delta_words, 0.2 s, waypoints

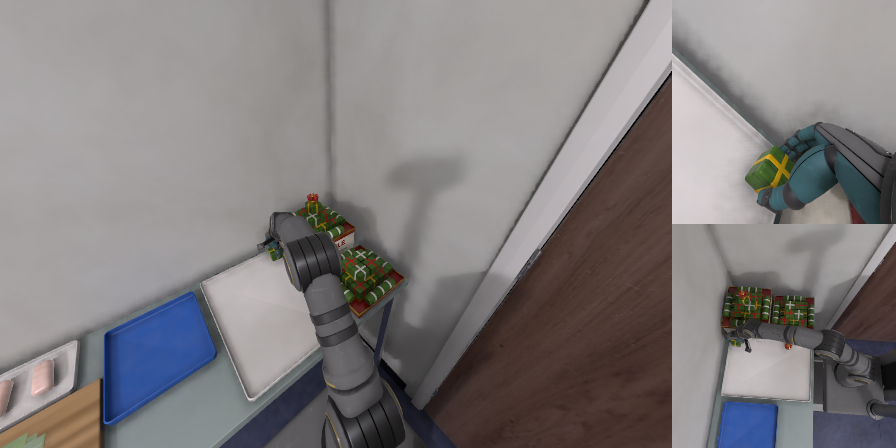R -231 584 621, 0 100 0, -57 0 82, 48, tips 12 9 105, 18 70 105, 4 70 105. Base. Camera 620, 0 59 80, 100 0 0

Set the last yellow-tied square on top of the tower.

R right 0 close 10t500505500i500494500m500494500 B500500500
